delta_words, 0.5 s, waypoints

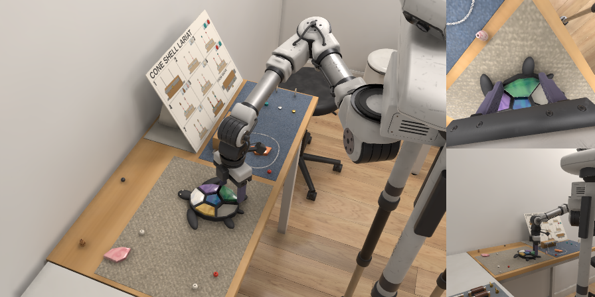R 27 1005 855, 0 100 0, 62 0 -79, 68. Base. Camera 1040, 0 70 71, 100 0 0

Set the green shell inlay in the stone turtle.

R down 5 cw 1 open 18 B500500500
